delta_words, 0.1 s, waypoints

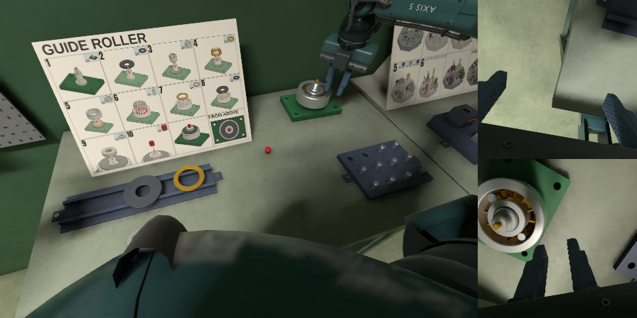R 256 349 520, 3 100 4, 81 0 -59, 24. L -417 321 79, 0 100 0, 96 0 29, 110. Base. Head -17 52. Camera 466, 0 78 62, 100 0 0

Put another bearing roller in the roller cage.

R right 35 down 17 near 39 tipaway 1 cw 3 tipright 1 L right 0 B501500500 E502500
